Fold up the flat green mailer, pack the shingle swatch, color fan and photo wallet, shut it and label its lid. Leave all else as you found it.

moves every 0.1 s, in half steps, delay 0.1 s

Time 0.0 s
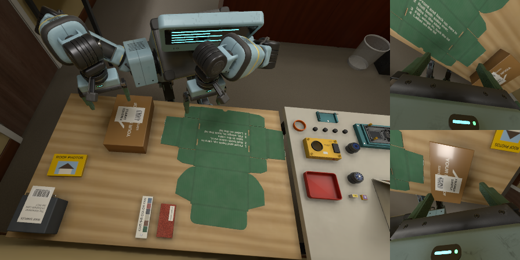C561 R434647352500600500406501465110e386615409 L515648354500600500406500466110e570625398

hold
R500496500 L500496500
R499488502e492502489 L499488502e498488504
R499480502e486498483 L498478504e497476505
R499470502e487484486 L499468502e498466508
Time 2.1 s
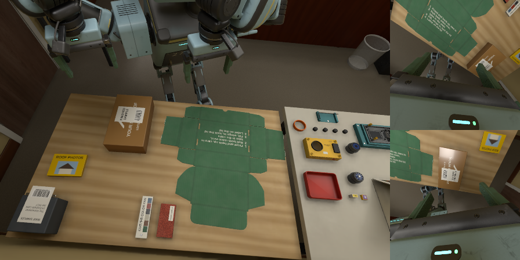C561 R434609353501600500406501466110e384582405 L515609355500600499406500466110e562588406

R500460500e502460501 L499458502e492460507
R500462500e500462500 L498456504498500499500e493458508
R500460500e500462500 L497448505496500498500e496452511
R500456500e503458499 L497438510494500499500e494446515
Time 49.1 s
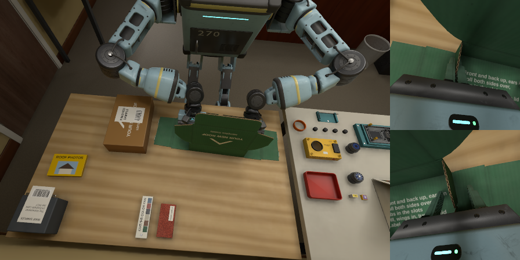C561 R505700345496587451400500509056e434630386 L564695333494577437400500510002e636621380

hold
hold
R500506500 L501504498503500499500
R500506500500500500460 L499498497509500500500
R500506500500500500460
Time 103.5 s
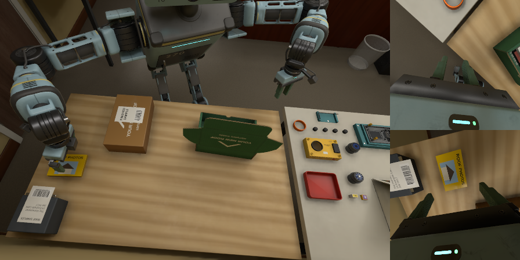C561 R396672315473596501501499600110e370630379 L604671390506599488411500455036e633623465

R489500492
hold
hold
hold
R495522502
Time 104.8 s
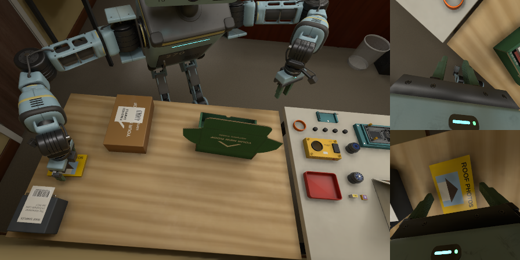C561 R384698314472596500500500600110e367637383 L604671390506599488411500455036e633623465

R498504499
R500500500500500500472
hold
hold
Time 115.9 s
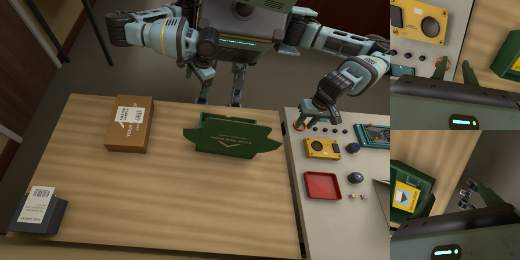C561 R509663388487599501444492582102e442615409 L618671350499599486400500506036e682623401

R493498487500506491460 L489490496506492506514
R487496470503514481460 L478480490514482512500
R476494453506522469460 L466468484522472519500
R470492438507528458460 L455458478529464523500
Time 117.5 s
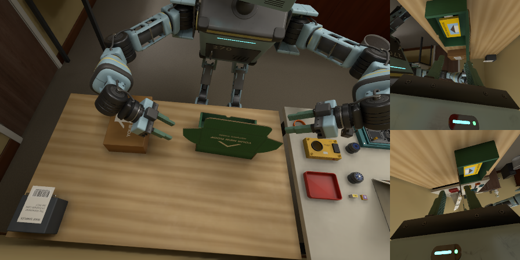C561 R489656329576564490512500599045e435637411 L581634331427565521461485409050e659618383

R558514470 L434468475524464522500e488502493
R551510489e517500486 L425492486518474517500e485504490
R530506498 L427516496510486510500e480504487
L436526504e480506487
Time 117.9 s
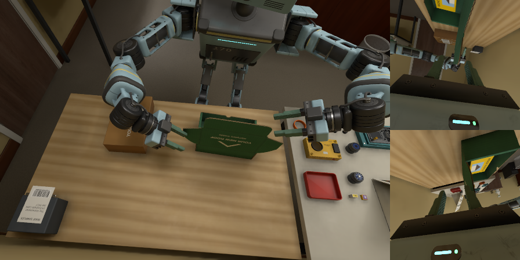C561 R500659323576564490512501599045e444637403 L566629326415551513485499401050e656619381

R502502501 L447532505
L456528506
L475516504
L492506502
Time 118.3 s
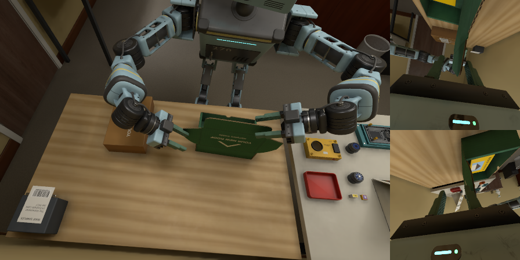C561 R501659323576564490512501599045e445637403 L555635327414550512485499401050e651621378

hold
hold
hold
R502506505504502500500 L500502491505500498470
R505510512507502499500 L501502485508500498460
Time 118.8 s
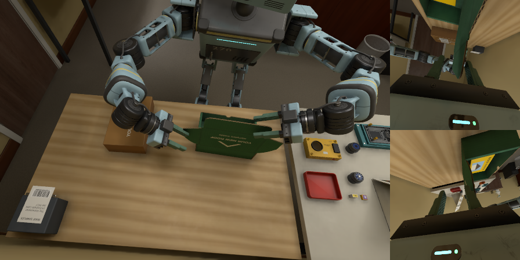C561 R501659323576564490512501599045e445637403 L554635328414550512485499401050e651621378

R502508508505502498500 L500502488505500498460
L500500496502500501471
hold
hold
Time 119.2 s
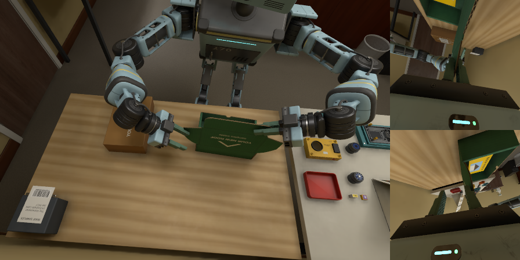C561 R501661324576564491513497599045e444638404 L554635325415550514485503401003e648622377

L500500500
hold
R502500505
R503500511
R504500518
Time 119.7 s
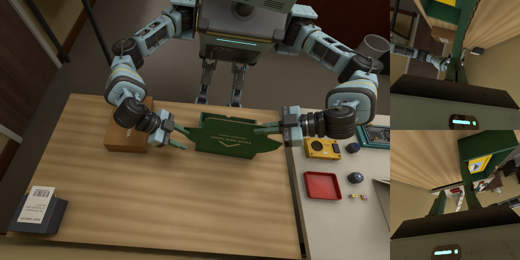C561 R501661325576564491513497599045e443638404 L554635325415550514485503401002e648622377

R504498525
R510498531
R517500532
R525498530
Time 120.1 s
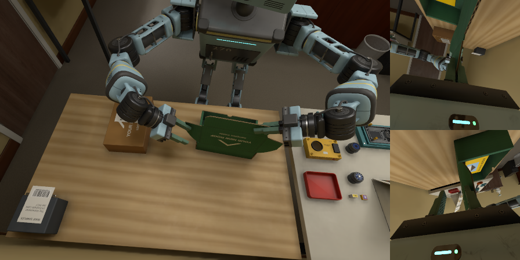C561 R503660330576564491514498599044e439638407 L555635326415550516483503402002e648622376

R531500526502498501500
R535500519
R536500513
R535500508
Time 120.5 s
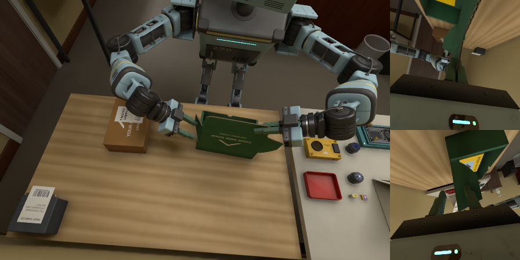C561 R509660335576565491513497599045e437639409 L555635326415550516483503401002e648622376

R529500505
R530500503
R533500502
R538500502
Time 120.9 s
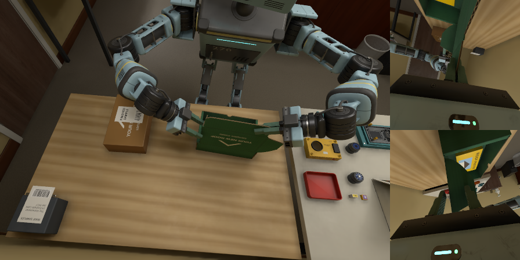C561 R515660336576565492513497599045e438639408 L555635325415550515485503401002e648622377

R538500501
R526500494
R510502485500500500460
R503502479500500500460
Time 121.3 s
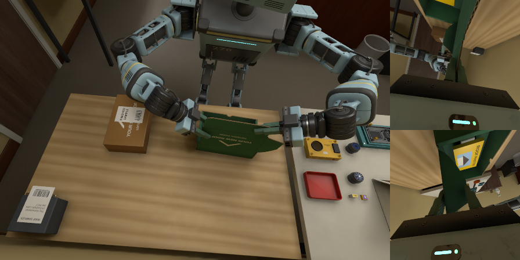C561 R522660335576564492513497599045e441638406 L555635325415550514485503401002e648622377

R500500479500502500460
R500500487
R503500495
hold
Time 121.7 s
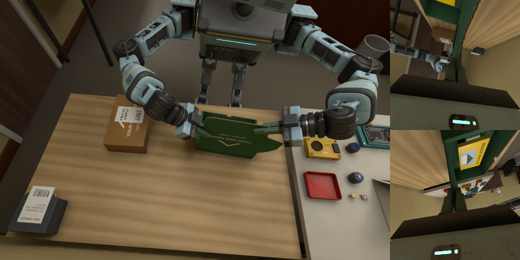C561 R522660332576565492513497599007e444638403 L555635326415550515484503401002e648622377

R503500499498500499500
hold
hold
L500500504485498503500
L500500509468498505500
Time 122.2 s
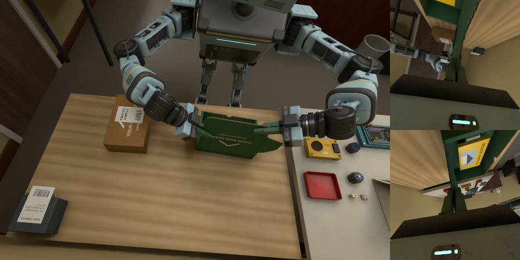C561 R522660332576564492513497599006e444638403 L555635326415550514485502401002e648622377

L502502513453498506500
L501504514443500508500
L502506517439500508500e553510529
Re500494500 L502510517436498508500e549510531
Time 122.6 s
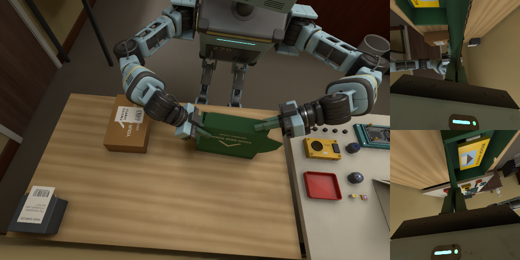C561 R522660331576564492512498599006e444639403 L555636329412547496486465407002e658623381

L500512516436498508500e549516531
Re500502500 L501514514436500508500e540524527
L500516512438500509500e532528520
L500516509441500509500
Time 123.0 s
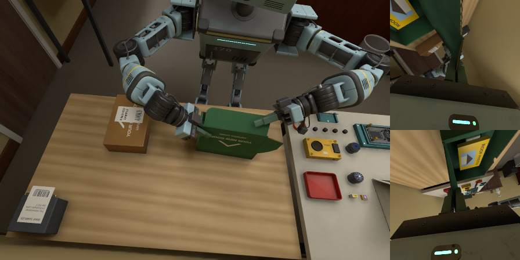C561 R522660332576565492512498599006e444638403 L556638333409534476490426434002e668627387

L501516507446500507500
L500514504456500506530
L499510502475500504500
hold
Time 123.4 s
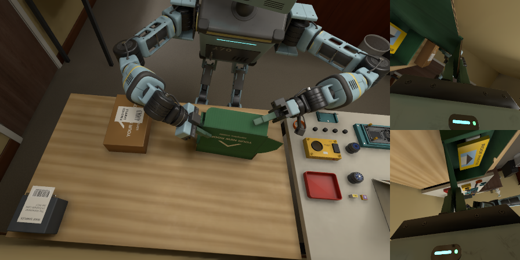C561 R522660332576565492512498599006e444638403 L556641334408518466495406466016e673632390

L500504500500500500500
L499504502
L501518507
L501532514
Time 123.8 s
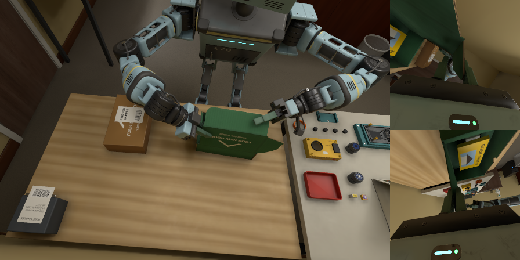C561 R522660332576565492512498599006e444638403 L556642334407517466495406467032e674634390

R501500498 L502536513
L502530505
L500534500
L500534496
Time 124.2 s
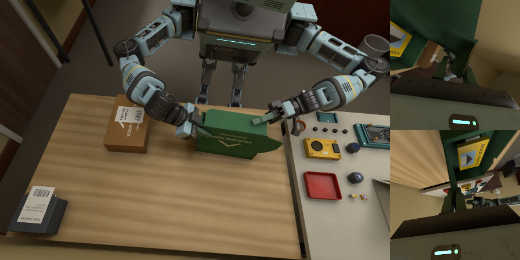C561 R522660332576565492512498599006e444638403 L556647337407516466496405468033e675635391

L501528494
hold
L501500498
L502484501
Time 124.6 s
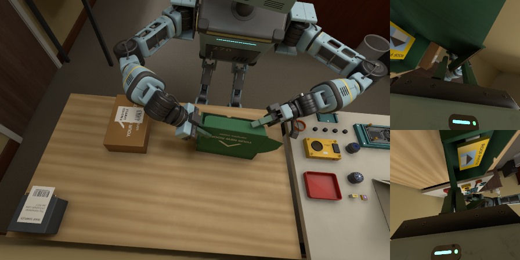C561 R522660332576564492512498599006e444638403 L556650336407516466496405468033e674638391

L505474498
L514470492505500498500
L539468487522498494500
Re500500500 L564470487538496489513e522472526
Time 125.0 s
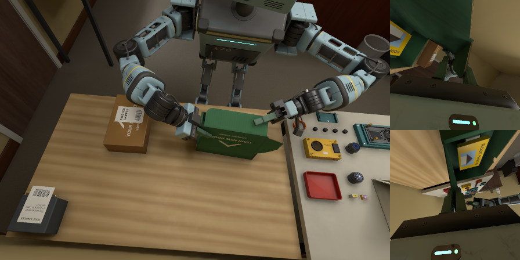C561 R522660331576564492513498599006e444638403 L558644335408518467495407464032e675636392

L576468482552494485500
L574472472561494485500
L552486455563494484500
L529498438561496483500
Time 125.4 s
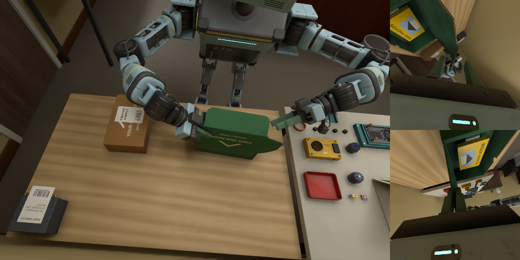C561 R522660332576564492513498599006e444639403 L574638330412540475488429430045e678630395

L517504432559496484500
L515506435556494485500
L512514445552494485500
L510526453546496486500
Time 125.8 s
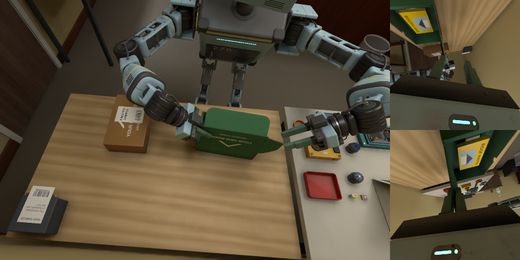C561 R522660331576564492513497599006e444638403 L577638316418557494484468407045e664624384

L508536461542496489500
L505556478533496490500e444506474
Re496492503 L500572496522496494500
L499572502514498496500
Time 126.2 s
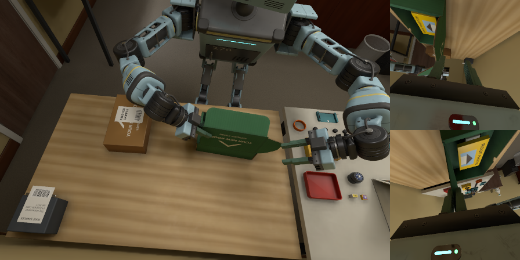C561 R522660331576564492513497599006e444639403 L578648310423564510485497401045e648624376

L498560504509498496500
L499536502
hold
L502500501500500500500
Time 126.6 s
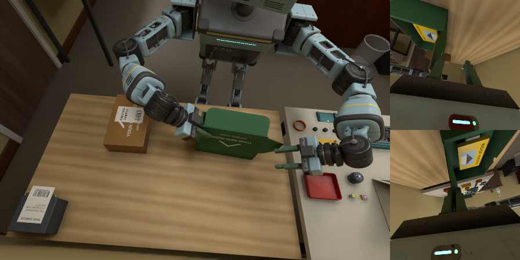C561 R522660331576564492513497599006e444638403 L578659310425564513486503401045e647629375

hold
hold
L502500517500502500500
L504500534
L506498535
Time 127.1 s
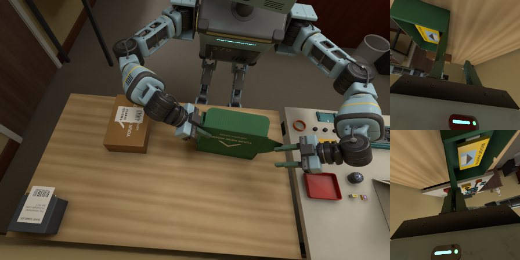C561 R522660331576564492513497599006e444638403 L578659313425565513485503401045e649629375

L503498531
L496500532500502500500
L491500534
L484498534
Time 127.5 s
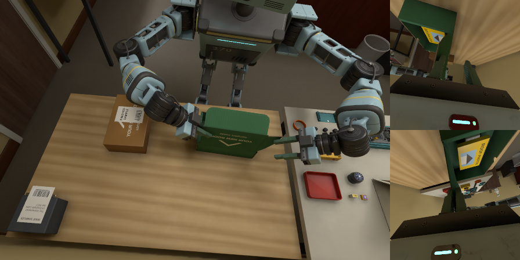C561 R522660332576564493511498599006e444638403 L579658320425565513485502401045e656628379

L477498533
L471498528
L468500521
L469500515
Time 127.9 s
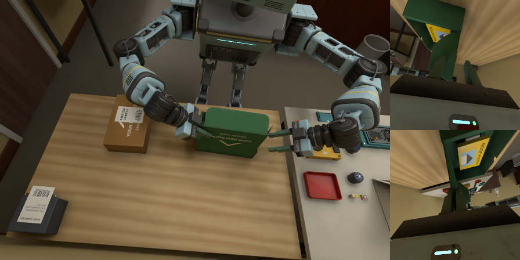C561 R522660332576564493511497599006e444638403 L575658325425565513485502401045e660628381

L472500510
L472498510e492494493
L468498512e490492497
L466500513e488494493
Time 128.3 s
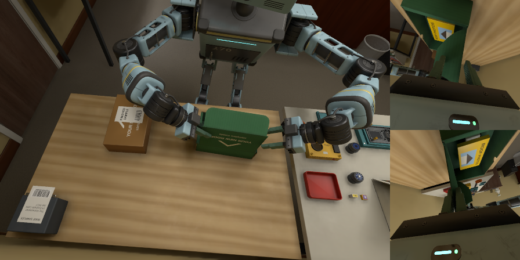C561 R522660331576564492512497599006e444637403 L569658328425565514484503401045e658627380

R504500502 L466502513499498502500e494494499
R504500509490500501500 L481502514486494501500
R506500519477502504500 L497506519472494501500
R505504528466502504500 L503510527468504501500
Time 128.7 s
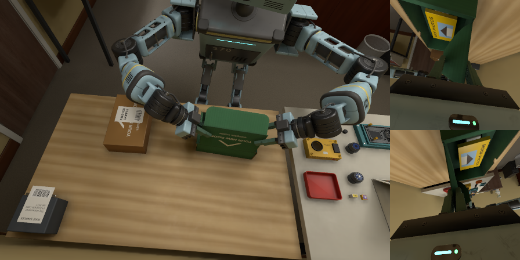C561 R522660332576564490512500599006e443638404 L563659331425565510486499401046e658626381

R504508534459502505500 L502516533470518502500
R504514539451502505500 L501524535470526500497
R503520540444502506500 L500530537469528499500
R503526540444500506500 L497534535468530501509
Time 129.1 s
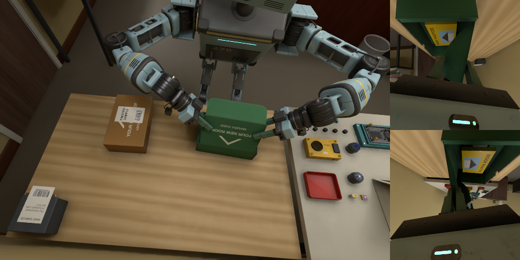C561 R523662339573561470512532594006e432639414 L564662338424565502477475406046e665627385

R503530536447500505500 L501536532469530499503
R503532531450500504500 L522526521473524499500
R503530527455500503500 L546512516480516498509
R502526522464500503500 L561496517487506500500e547496544
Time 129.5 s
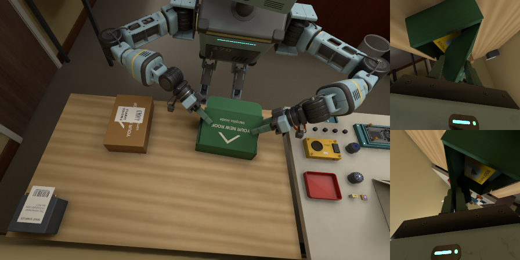C561 R524667348570545444509572569006e424643424 L567668344424565501458453422053e670632388

R501522514474500502500 L559484525490496497500e549488552
R501514507 L539466537497474494500
R499506502496500498500 L518452546505456491500
L491448550507454492500
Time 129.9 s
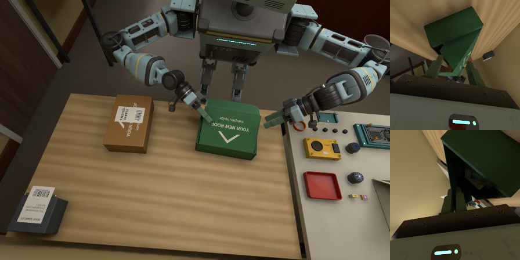C561 R525670351569537438507582556006e422650428 L578663351427568489465450421056e681630398

L467458548507458495500
L439474540506470497500
L418494528e443456450
L404506521503496499500e428458440
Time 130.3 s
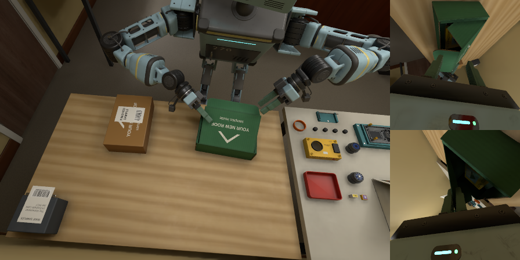C561 R525670351569537438507582556006e422650428 L571656360434571474485454413056e680620399

L403508520e421464441
L413508516e425472450
L428508515e437480461
L454516505
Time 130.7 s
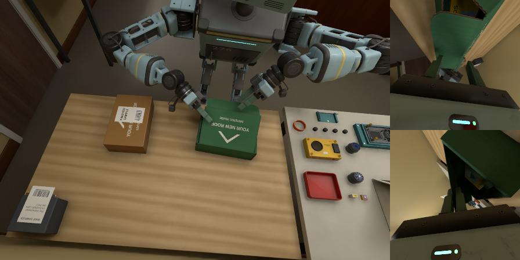C561 R525670351569537438507582556006e422650428 L551657365435571474486455412056e663612387

L481528494
L495534484
L499528481
L498522478
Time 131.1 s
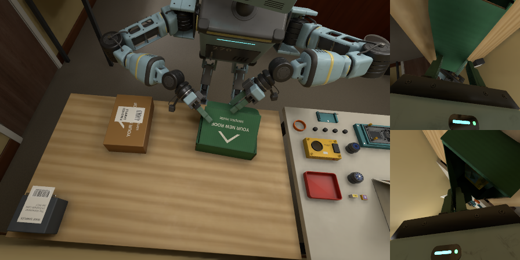C561 R525671351569537438507583556006e422650428 L545663364435571474486455412056e656613383

L497518476500500500493
L498516478
L498518483
R500500500 L498516483
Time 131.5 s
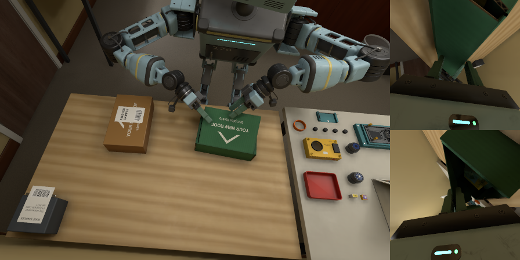C561 R525671351569537437507583556006e422651429 L544666359434571474486455412049e656616382

L498514483e493500496
R501502503499500497500 L498514487
R502506505494500499500 L500518496
R502510508488500500500 L500522500
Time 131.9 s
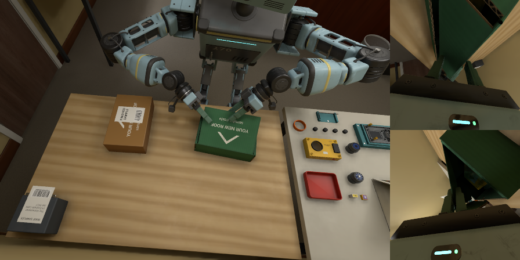C561 R524671351568536436507584554006e422651429 L544668357435571474486455412049e655616381

R501512510484500500500 L501524503
R501514510484498500500 L501524503
R501514510482498499500 L502522505
R501516510482498499500e504550523 L502522508501500498500
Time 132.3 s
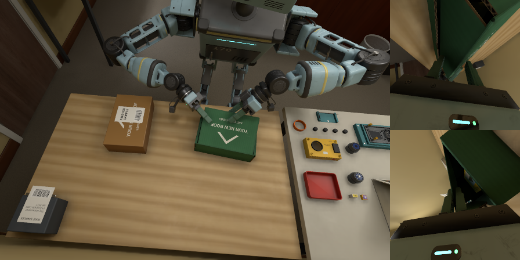C561 R525674353568528432505590543006e422658431 L544671358434571474486454412050e655619380

R501516510482498499500e506556526 L502520508
R501512507488498500500e505540521 L501514507
Re501516510
L501504503
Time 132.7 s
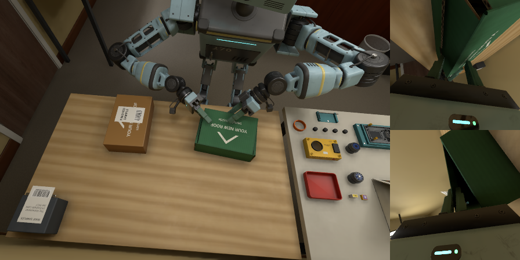C561 R525677354568521429503595532006e424669436 L544674359435571473486454412049e655620380

hold
L501504503500500500530
L501504510
R499502502502500496517 L503504520503500499500
R499500502 L503504520
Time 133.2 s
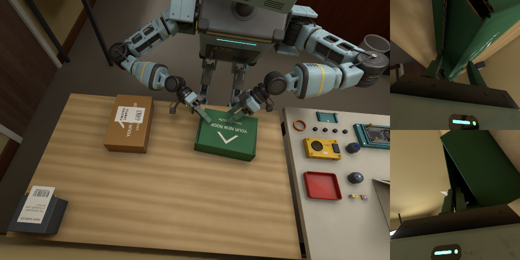C561 R525677354568521429503595532006e424669436 L544675360435571473486454412066e655621380

R497498501 L501510514
R497494501 L501510510
R495494502e498504508 L502506508
R476494510504500500500e487496525 L502504505
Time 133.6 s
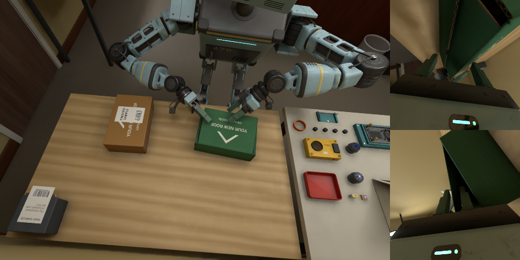C561 R525676354568521430504594532024e423669437 L545676363435571473486454412080e656622380

R452496517510500499510e469470540
R445492518520498497500e462440536
R448482508529498497500e465420522 L501504503
R451476503531500497500e473414515 L501504503
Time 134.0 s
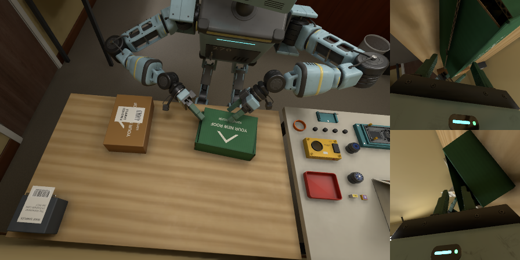C561 R516675357568526432505591540034e418663443 L545676363435571473486454412080e656622380

R454476500534500496500e479420514
R461476497534500496500e489448508 L501506503
R466474495534500496500e497476501 L501506503
R468472496534500496500e498490499 L500506504
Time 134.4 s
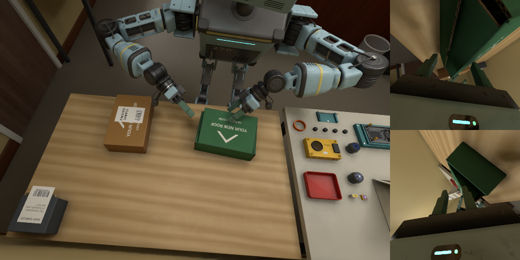C561 R506670357569540440508579561034e414647446 L545676364435571473486454412080e656622380

R469472499534500496500e501494494 L500510504e499496497
R469472499532500495500 L501516507
R480482498523498496500 L502520505
R494494499 L502526505
